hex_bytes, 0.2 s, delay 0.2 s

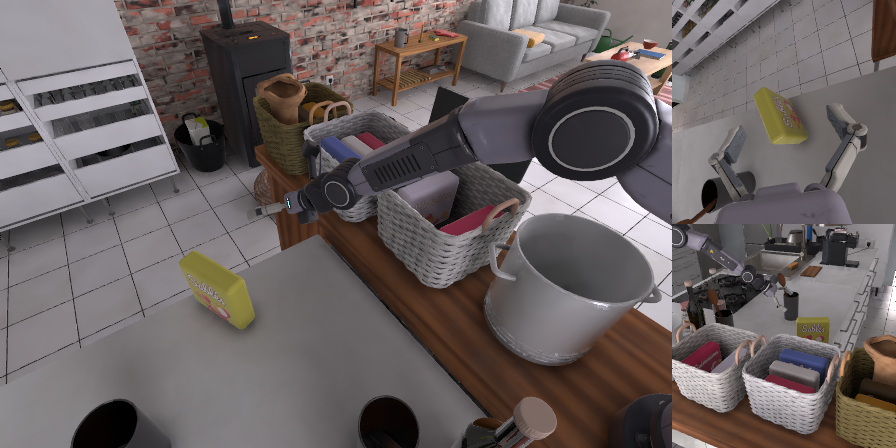R -120 417 474, -68 62 40, 70 37 61, 85. Camera 1624, -1 69 73, 100 1 0

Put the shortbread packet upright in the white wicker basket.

7BA78986F83F84B762129
